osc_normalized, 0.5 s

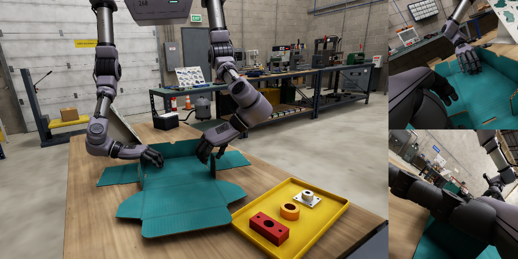R 305 -88 -2, 3 48 -88, 5 88 48, 59, tips 123 11 37, 24 84 126, 5 86 126, -14 86 121, -36 86 109. L 409 125 72, -25 -19 -95, -10 98 -17, 42, tips 15 -19 124, 23 -75 125, 5 -76 125, -13 -76 122, -34 -76 110. Base. Camera 1075 20 378, -95 8 -30, 11 99 -7

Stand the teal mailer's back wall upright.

[0.000, 0.000, 0.000, 0.000, 0.000, 0.000, -0.27, 0.000, 0.000, 0.000, -0.001, 0.030, -0.010, 0.000, 0.032, -0.019, 0.000, 0.000, 0.000, 0.000, 0.000, 0.000, 0.005, 0.006, 0.001, -0.013, 0.116, -0.005, 0.12, 0.000, 0.000, 0.000, 0.000, 0.000, 0.000, 0.000, 0.000, 0.000, 0.000, 0.000, 0.000, 0.000, 0.000, 0.000, 0.000, 0.000, 0.000]
